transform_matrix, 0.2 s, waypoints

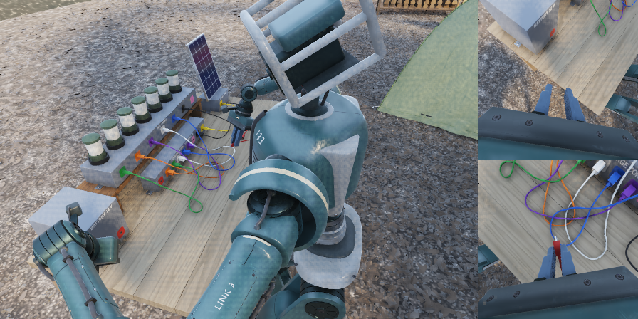R 341 -373 104, 21 31 -93, 83 -56 0, 12. L 417 309 223, 21 -42 -88, -91 -42 -1, 25. Base. Camera -23 609 813, 27 -75 -61, -95 -30 -5
right matrix: 0.517 0.829 0.212 0.341 0.770 -0.559 0.310 -0.373 0.375 0.003 -0.927 0.104; gripper: 0.012
left matrix: 0.371 -0.905 0.207 0.417 -0.801 -0.425 -0.422 0.309 0.470 -0.009 -0.883 0.223; gripper: 0.025
base: 0.000 0.000 0.000

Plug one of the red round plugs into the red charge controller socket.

right matrix: 0.666 0.697 0.266 0.361 0.644 -0.717 0.266 -0.319 0.376 -0.006 -0.927 0.107; gripper: 0.000
left matrix: 0.377 -0.903 0.204 0.418 -0.801 -0.429 -0.418 0.309 0.465 -0.006 -0.885 0.223
base: 0.000 -0.001 0.000
